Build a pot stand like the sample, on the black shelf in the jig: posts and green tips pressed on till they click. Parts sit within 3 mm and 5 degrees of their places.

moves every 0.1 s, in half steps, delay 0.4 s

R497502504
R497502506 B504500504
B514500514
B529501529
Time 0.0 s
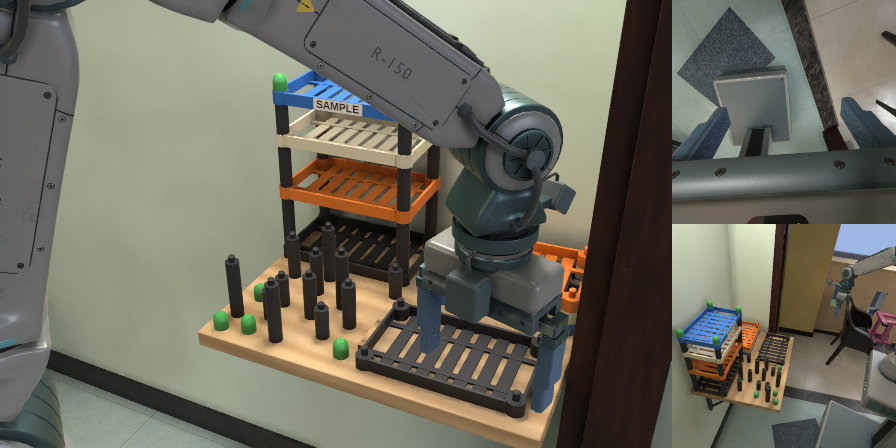C528 R534609382501600500572500431110e458507365

R505506509 B543502543
B554503551
R526514504 B560504556
B563504560
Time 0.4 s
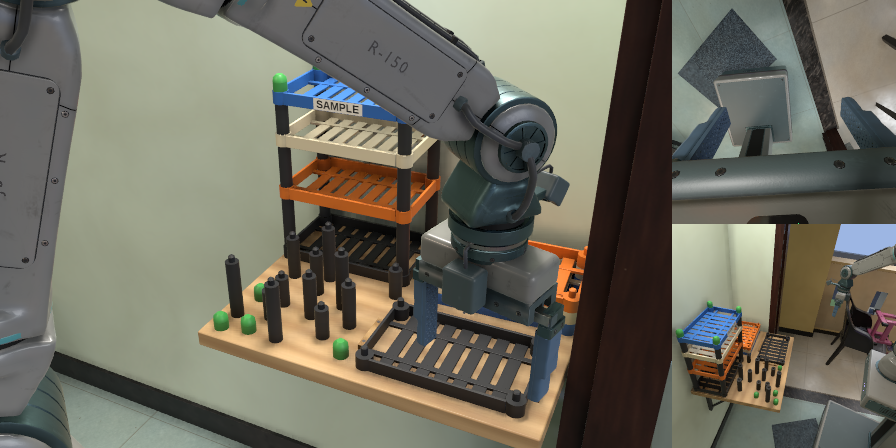C528 R534608387501600501574500433110e458507367

B561504562
B556504558
B549504551
B539503539
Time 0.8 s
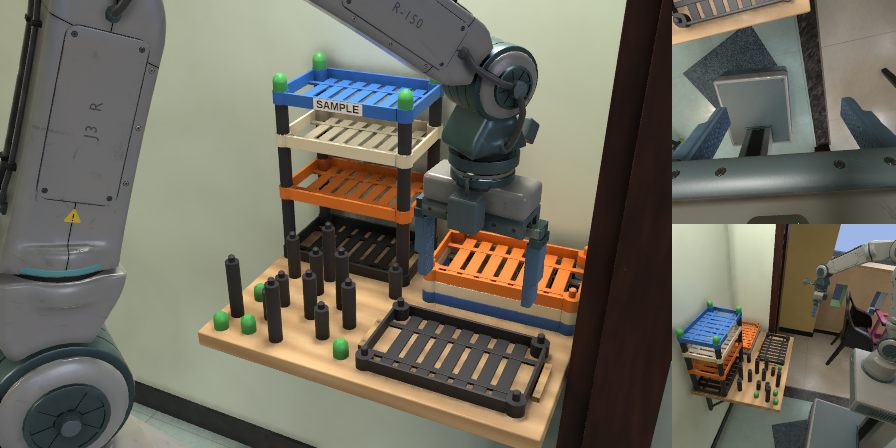C528 R542609428500600501585500448110e477509398

B527502526
B513502515
R502500500
hold
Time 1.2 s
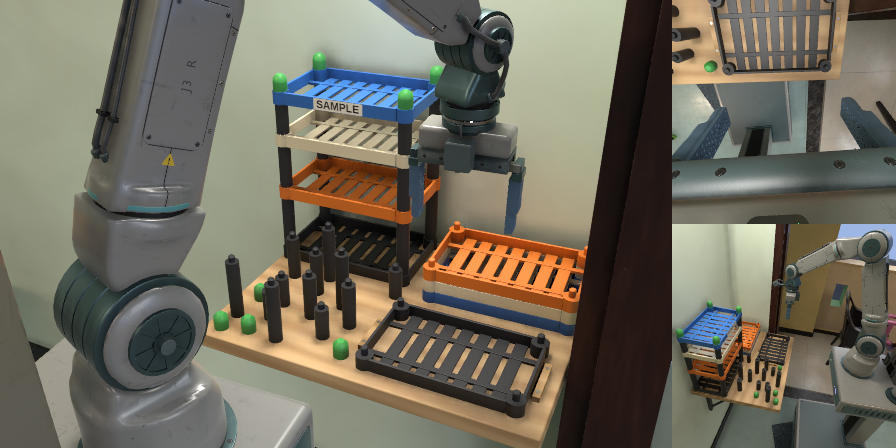C528 R541609459500600500592500460110e481509418

hold
hold
hold
hold
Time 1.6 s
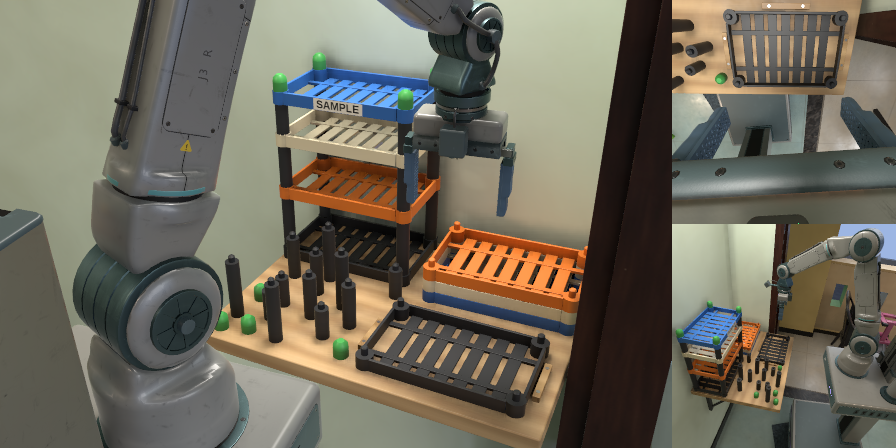C528 R541609466501600501593500463110e482509426

hold
hold
hold
hold
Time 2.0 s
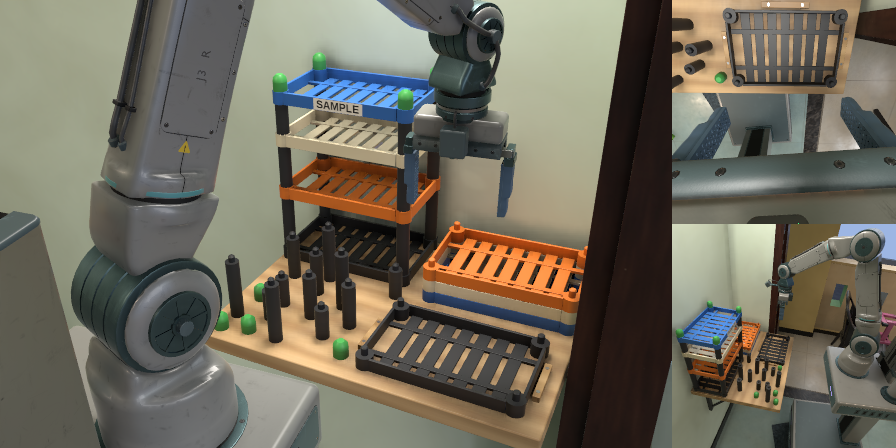C528 R540609466501600501593500463110e482509426

R500514514500500500460 B500500500
R498528526502498500460
R493550543506492499460
R491568557511486496465
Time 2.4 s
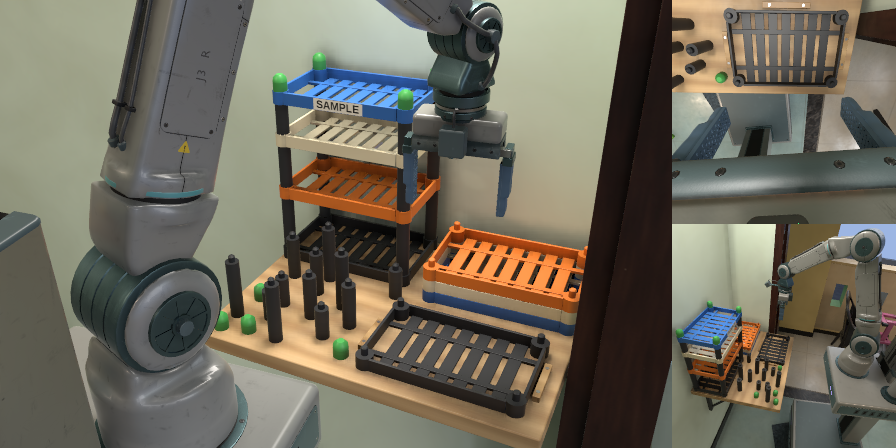C528 R540609466501600501593500463110e482509426

R487582569515480494500
R486588577519476495500
R481588578521474495500
R479588580521474495500
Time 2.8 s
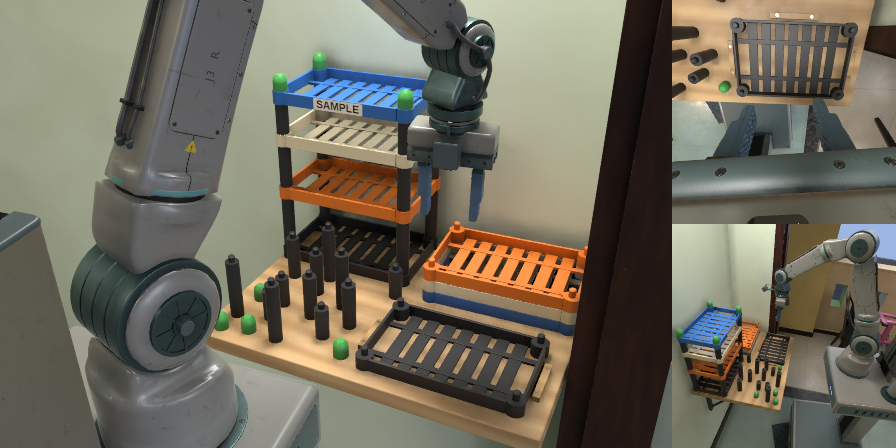C528 R539616473501600504594500467041e484511429

R475584581521474497500
R471582582520476499500
R469576578520478499500
R468566572516482499500
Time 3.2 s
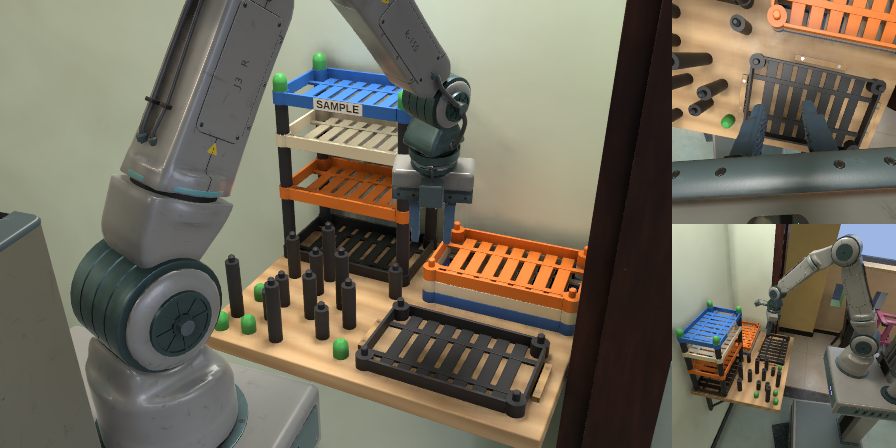C528 R535635488503598517599500484035e492517438

R477550555510488500500
R486536538506494501500
R493520521
hold
